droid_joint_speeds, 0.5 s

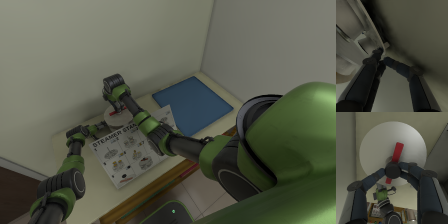R joints -10 38 73 8 -72 169, 734 -89 175, 0 0 -100, -93 -36 0, 26, tips 0 -22 144, 12 22 145, -12 22 146. L joints -7 42 30 12 -39 -85, 782 20 22, 41 -77 -48, 31 62 -72, 0, tips 0 -9 135, 12 -28 158, -12 -12 156. Torso joints 679. Base. Head -33 51. Camera 97 -41 838, 52 -34 -78, -54 -84 0

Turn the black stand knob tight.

[0.03, 0.01, -0.01, 0.18, -0.04, -0.27, 0.91, 0.000, 0.000, 0.000, 0.000, 0.000, 0.000, 0.000, 0.000, 0.000, 0.00, 0.00, 0.00, 0.00, 0.00, 0.00, 1.00, 0.000, 0.000, 0.000, 0.000, 0.000, 0.000, 0.000, 0.000, 0.000, 0.000, 0.000, 0.000, 0.000, 0.00, 0.00]
